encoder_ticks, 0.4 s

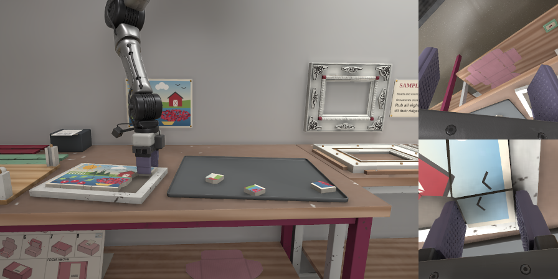R joints 5 63 -86 102 14 -40 -50, 106 -376 38, 0 0 -100, -79 -61 0, 54. L joints 48 -2 -61 69 40 -96 56, 525 -64 276, 0 0 -100, 0 -100 0, 94. Torso joints 678. Base. Camera 530 309 292, -68 -70 -21, -71 70 1
2107,2768,1067,3208,2203,1597,1481,54,2593,2029,1353,2833,2504,952,2688,94,678,0,0,2048

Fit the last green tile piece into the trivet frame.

2081,2771,1060,3290,2140,1524,1565,58,2592,2030,1353,2833,2504,952,2689,94,678,0,0,2048
